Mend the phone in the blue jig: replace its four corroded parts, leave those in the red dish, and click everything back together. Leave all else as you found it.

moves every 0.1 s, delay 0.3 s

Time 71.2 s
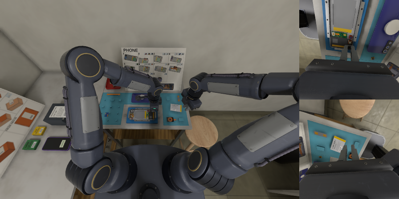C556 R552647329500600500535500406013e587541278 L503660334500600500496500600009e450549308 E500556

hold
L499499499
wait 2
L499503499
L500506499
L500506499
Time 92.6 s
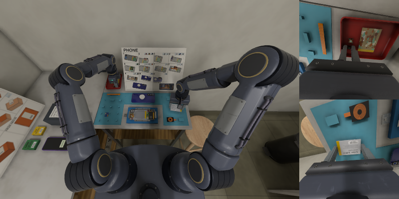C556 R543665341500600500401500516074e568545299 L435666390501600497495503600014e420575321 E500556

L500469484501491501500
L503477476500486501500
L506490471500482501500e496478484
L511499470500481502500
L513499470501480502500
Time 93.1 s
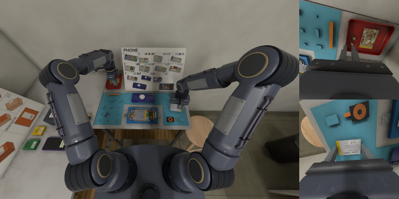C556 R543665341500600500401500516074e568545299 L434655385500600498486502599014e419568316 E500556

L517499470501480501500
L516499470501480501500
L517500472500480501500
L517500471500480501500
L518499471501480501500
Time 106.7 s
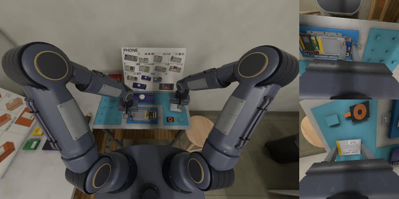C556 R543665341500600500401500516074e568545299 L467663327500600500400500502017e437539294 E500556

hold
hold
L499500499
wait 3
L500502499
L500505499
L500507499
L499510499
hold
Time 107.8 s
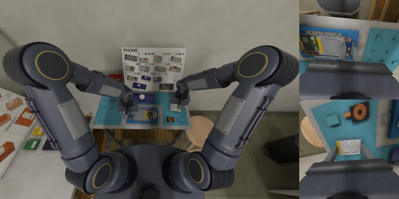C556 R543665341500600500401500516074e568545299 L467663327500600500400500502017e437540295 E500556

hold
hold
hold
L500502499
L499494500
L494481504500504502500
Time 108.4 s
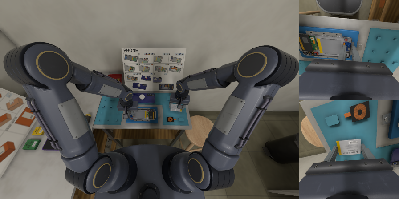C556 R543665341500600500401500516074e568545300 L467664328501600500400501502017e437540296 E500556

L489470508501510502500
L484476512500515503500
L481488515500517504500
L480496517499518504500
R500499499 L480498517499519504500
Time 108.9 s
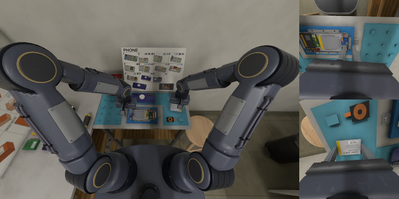C556 R543665341500600500401500516074e568545299 L464656330499600500401499511017e434538291 E500556

R500493499 L480500517499519504500
R498485498 L480500517499518503500
R487477496501499500500 L479499517499519503500
R473474493500498500500 L479499517499519504500
R460480491500497500500 L480500516498518504500
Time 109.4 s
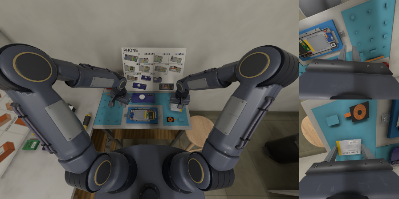C556 R543663341500600500401500516074e568544299 L454654338492600500410493543017e429539292 E500556

R453488489500497500500 L481500517498518504500
R447495488500496500500e477501509 L480499517498519504500
R446498487499496500500 L480499517497519504500
R447500488500496500500 L480500517497518504500
R448500488500496500500 L480500517497518504500
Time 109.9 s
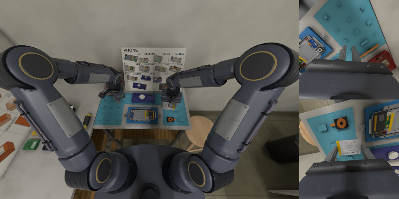C556 R525654337500600500401500512074e563540294 L444654348486599500430490570017e426543295 E500556

R448500487500496500500 L480499516497518504500
R449502488500496501500 L481499517497519503500
R452507488500497501500 L480499516496518503500
R459512490500497501500 L480499516496518504500
R473515493 L480500517496518504500
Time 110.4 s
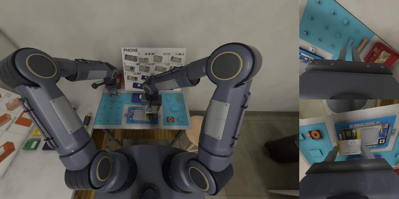C556 R498654331501600500400501504074e547542299 L433654357479598500457491590017e423547299 E500556

R489514497 L482502517496518504500
R498509499 L482507516496517504500
L484513514496516504500
L489517509497510502500
L496516504
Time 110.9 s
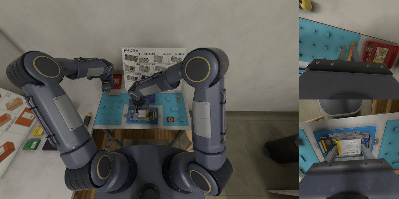C556 R483661327500600500400500501074e534546303 L423655366473596500489497599017e420552304 E500556

L500509500
hold
hold
hold
hold
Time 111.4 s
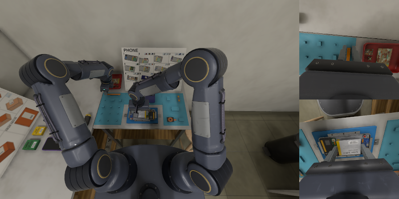C556 R483661327500600500400500501074e533547303 L419662369471596500501500600017e419558309 E500556

hold
hold
L502499499
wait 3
R501503499 L500502499
R501506498 L500505499
R501506498 L500507499500499500500
R501503499 L501505500
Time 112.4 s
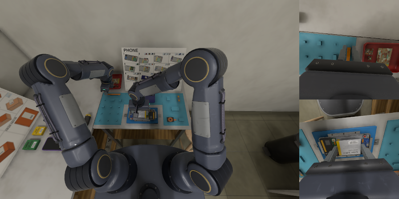C556 R483661327500600500400500501074e533547303 L419662369471596500500500600017e419558309 E500556

L500502500
L500500499
hold
R501499499500500500510 L501499499500500501483
R501499499500500500506
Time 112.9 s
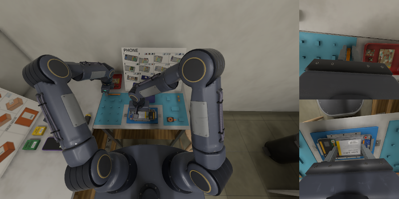C556 R483663327500600500400500501074e532548304 L419665369471596500500500600017e420559310 E500556

hold
hold
hold
hold
hold
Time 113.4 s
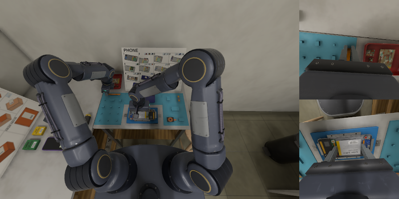C556 R483663327500600500400500501075e532548304 L419665369471596500500500600011e420559310 E500556

hold
R500496500
R500494500501500500470
R500495500
hold
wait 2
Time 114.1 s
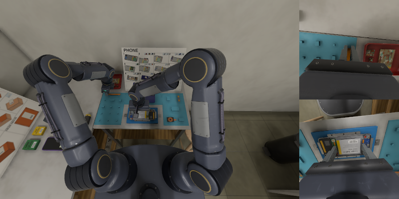C556 R483662327500600500400500501080e533547304 L419665369471596500500500600011e420559310 E500556

hold
hold
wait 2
R501502499
R501506499
R501508499
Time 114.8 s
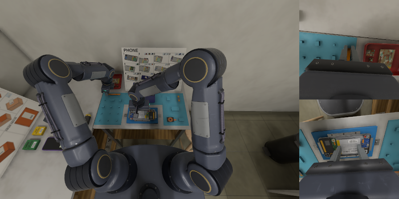C556 R483662327500600500400500501050e533547303 L419665369471596500500500600011e420559310 E500556

R501508499
hold
hold
R501501499
R502493499500499500463
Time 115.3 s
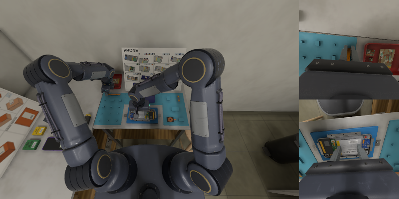C556 R483663328500600501400500501050e532548304 L419665369470596500500500600011e420559311 E500556

R507481498500495501500
R513472497500489503500 L500499499501500500500
R519478496501485504500
R522490496501483504500e532495498 L501498499500500500508
R522497496501482504500 L501491499
R523499496501481504500 L503483497
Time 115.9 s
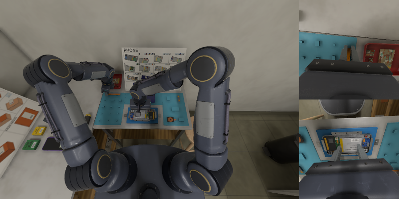C556 R486657327498600500400498493042e538544301 L419665369471596500500500600011e420559310 E500556

R522499495501481504500 L513476488
R523499495502481504500 L526474477
R523499496502481504500 L537480468e508479482
R523500496502482504500 L542490463
R522500496502482504500 L543497461
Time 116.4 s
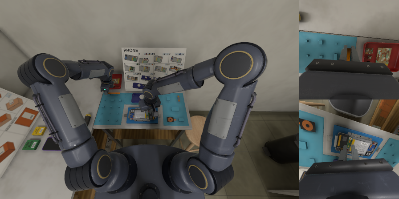C556 R497654325491600500408492462013e554542300 L421659367471596500500500600012e420556307 E500556

R523500496503482504500 L544499461500501500500
R523499495504481504500 L545500460
R522499496504482504500 L544500461
R522500496504482504500 L543500461
R522500496504482504500 L542501461
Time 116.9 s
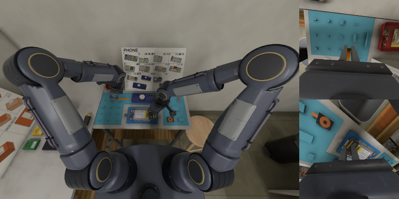C556 R508654323483599500426488433013e568542296 L442654350470596501500499600012e426546300 E500556

R523500496504481504500 L542505462
R523499495504481504500 L538509466
R522499496505482504500 L526513477
R522499495505482504500 L512514488
R521501496506482503500 L503510496
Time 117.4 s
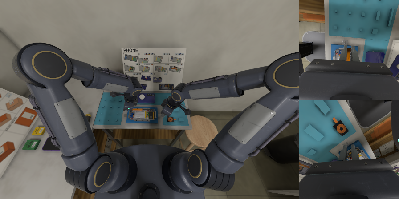C556 R520654322476597500453489413013e581543290 L464655330470595501501499600012e436542298 E500556

R521502496506482503500 L500504499
R521508496506482504500
R518515496505485504500
R511518497503490502500
R505517498
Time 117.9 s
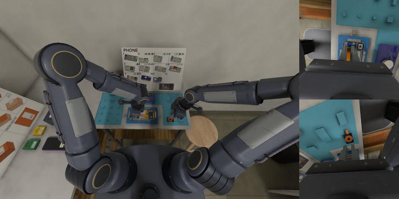C556 R531654320469595501484496401013e592545281 L471660324471596500500500600012e443544302 E500556

R501510499
hold
hold
hold
hold
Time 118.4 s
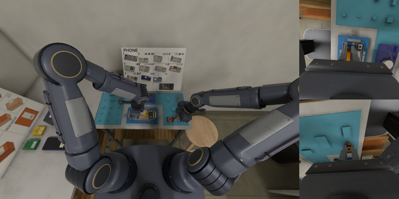C556 R537662319466594500499499400013e598551283 L471660324471596500501500600012e442544302 E500556

R499499500 L499500499
hold
L498500499
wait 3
R498503499 L500503500
R498506498501499500500 L501507500500501500500
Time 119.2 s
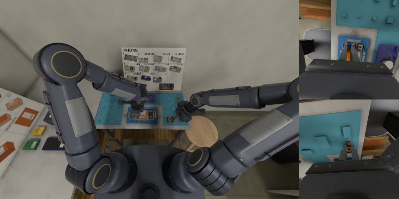C556 R537662319466594500499500400013e598551283 L470660324471596500501500600012e442544302 E500556

R498507498 L500506500
R499506499
L500500499
hold
hold
R500499499500500500487 L499500499500500500510
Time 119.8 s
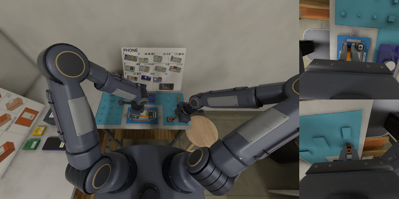C556 R536665319466594500500500400013e597552286 L470662324470596501502500600012e443545303 E500556

L499500499500500500505
hold
hold
L500499499
hold
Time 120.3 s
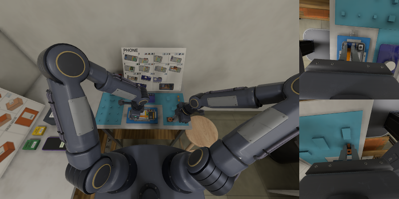C556 R536665319466594500500500400013e598552286 L470662324470596501502500600013e443545303 E500556

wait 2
L501496499500500499500
L503493499500500497483
L507494499500500494500
L510497499500500492500
L511499499500500492500
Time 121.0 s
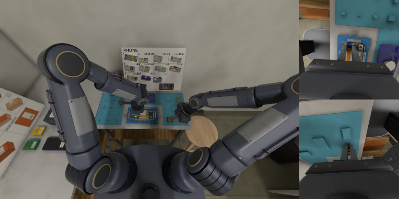C556 R536665319466594500500500400007e598552286 L471662324471596500501500600017e443545303 E500556

L511499499500500492500
L511500498500500492500
L511500498500500491500
L512499498500500491500
L511499499500500492500
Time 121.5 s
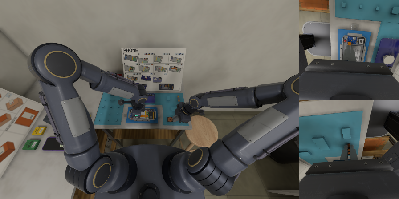C556 R536665319466594500500500400007e598552286 L476660324483598500502500600000e439544301 E500556

L510501499500500493500
L508504499500500494500
L504507498500500496500
L501508498
L500508499
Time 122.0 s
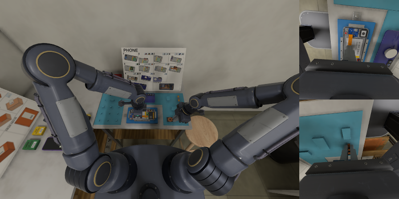C556 R536665319466594500500500400007e598552286 L481661324497600500501500600000e435544301 E500556

L500509499
hold
hold
R499492500500500500509 L500502499
R496483500 L499494499
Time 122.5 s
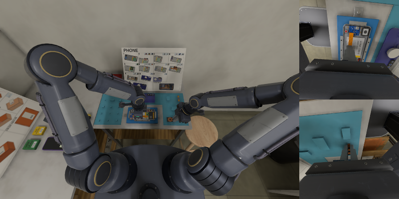C556 R536665319466594500500500400007e598552287 L483663324500600501501499600000e436545303 E500556

R483474503 L498477499
R466472506 L494460499500500500540
R452480510e480498523 L485453498500500500540
R444490512 L474455498500500500540
R441497513 L462467498500500500540
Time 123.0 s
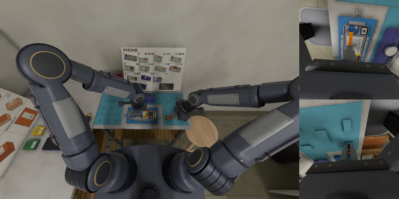C556 R532658320466594500500500400007e596549283 L482657323500600500501500600000e434544300 E500556

R441500513 L453479497500500500540
R445504513500501500500 L448491496500500500540
R449508511 L446496496500499500540
R465512507 L446500496500500501540
R482514503 L446499497500500501540
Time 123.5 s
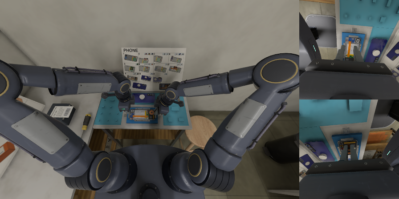C556 R503655327466594500500500400008e581550299 L465640323500600501501499600035e421536280 E500556

R496510501 L449499497500500501539
L454499497
L465500497
L478500498
L490499499
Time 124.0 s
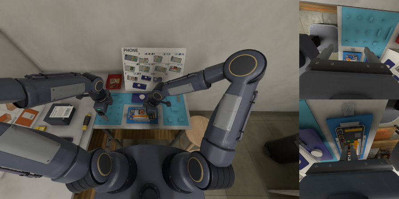C556 R491660330466594500499500400008e568554310 L438640321500600500501500600107e416533264 E500556

L497499499
L500499499500500500500
hold
hold
hold
hold
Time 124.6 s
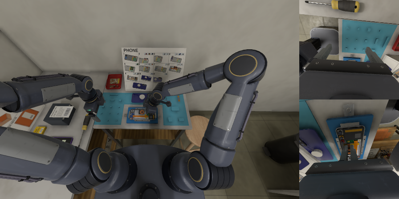C556 R491660330466594500499500400008e568554310 L430640321500600500501500600110e415533260 E500556

hold
R501500499 L502500499
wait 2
L500499500
hold
R500501499
R500505499
R500506500
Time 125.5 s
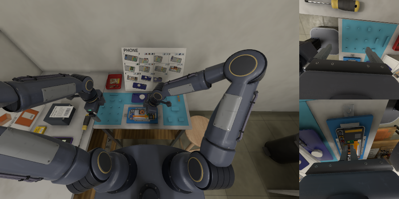C556 R491660329466594500499500400008e568554310 L430640321500600500501500600110e415533261 E500556

hold
R501500499501500500510
R501500499501500500505
hold
hold
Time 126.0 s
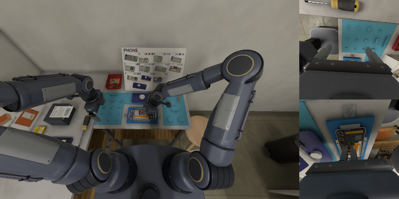C556 R491662330466594500499500400008e567555311 L430640321500600500501500600110e415533261 E500556

hold
hold
R500499499
hold
hold
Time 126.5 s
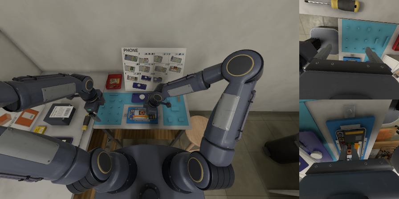C556 R491662330466594501499500400013e567555311 L430640321500600500501500600110e415533261 E500556

R500496499500500499500
R499493499500500498488
R498493500500500495500
R497497500500500493500
R496499500500500492500
R496500500500500492500
R497499500500500492500
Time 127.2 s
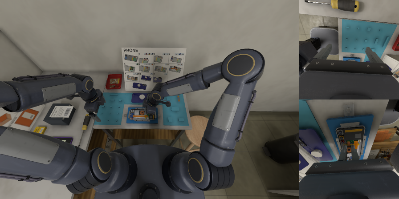C556 R491660330469595501499501400013e565554310 L430640321500600500501500600110e415533261 E500556

R497499500500500492500
R497500499500500491500
R496500499500500491500
R497499500500500492500
R497500500500500492500
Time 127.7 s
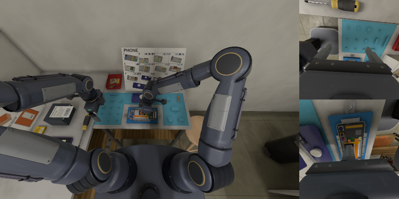C556 R489660330483599500499500400000e556552311 L430640321500600500501500600110e415533261 E500556

R498502500500500494500
R498504499500500495500
R500507500
R500509499
R501508499
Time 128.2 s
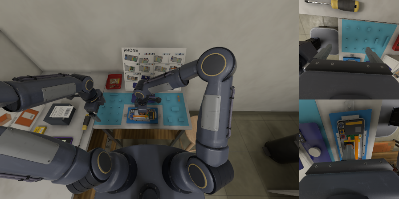C556 R487661330498600500499500400000e547553312 L430640321500600500501500600110e415533261 E500556

R501509499
R501510499
hold
hold
R501501499
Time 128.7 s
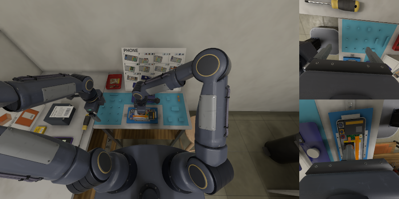C556 R487663331500600500499500400000e544554313 L430640321500600500501500600110e415533261 E500556

R502492500500501500520
R509481503500506500500
R517472507500512500500 L501498498
R525479510500517500500
R528490512500519500500
R530498513500520500500
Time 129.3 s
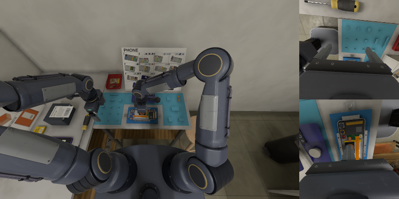C556 R488660331500600500496500400000e546552311 L430640321500600500501500600110e415533260 E500556

R529499513500520500500e517498496
R529499513500520500500
R530499514500521500500
R529500513501521500500
R528500513501520500500
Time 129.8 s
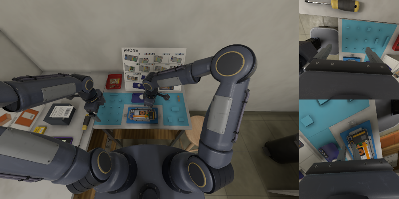C556 R501654337500600500464500407020e556548306 L430640321500600500501500600110e415533260 E500556

R529500513500520500500
R529499514500520500500
R529499513500520500500
R529499513500520500500
R529499513500520500500
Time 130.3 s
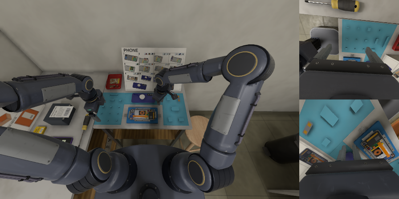C556 R516654345500600500432500426020e562547304 L430640321500600500501500600110e415533260 E500556

R529500513500520500500
R529500513500521500500
R529500513500520500500
R529500513500520500500
R529501513500520499500
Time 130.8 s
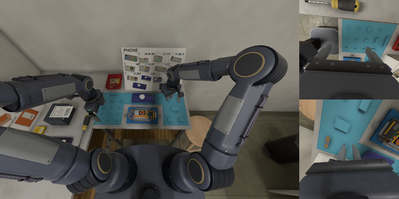C556 R531654352500600500411500455020e567546302 L430640321500600500501500600110e415533260 E500556

R528508513500520499500
R525515511500518500500
R516518507501512500500
R508517503
R501510500
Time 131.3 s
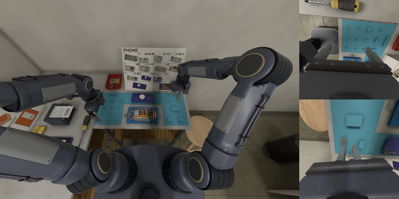C556 R546655359500600500401500490020e570548303 L430640321500600500501500600110e415533260 E500556

R501504499500500500500
hold
hold
R499503499
R499507499
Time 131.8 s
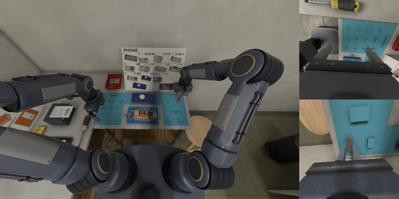C556 R550662361500600500400500501020e571551306 L430640321500600500501500600110e415533260 E500556

R500509498
R501507499
hold
R500501499
hold
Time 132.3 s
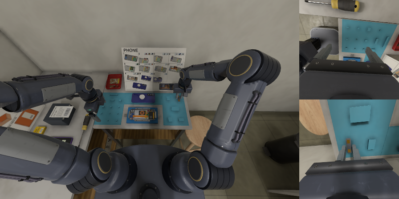C556 R550665361500600500400500501020e570553307 L430640321500600500501500600110e415533260 E500556

R500499499500500500480
hold
hold
hold
hold
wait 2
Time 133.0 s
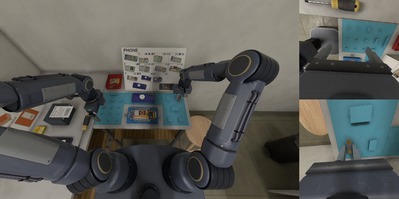C556 R550666361500600500400500501016e570553308 L430640321500600500501500600110e415533260 E500556

hold
R500492499500500500509
R498484498
R487474494
R473471489
R460478484e487487490
R452488480
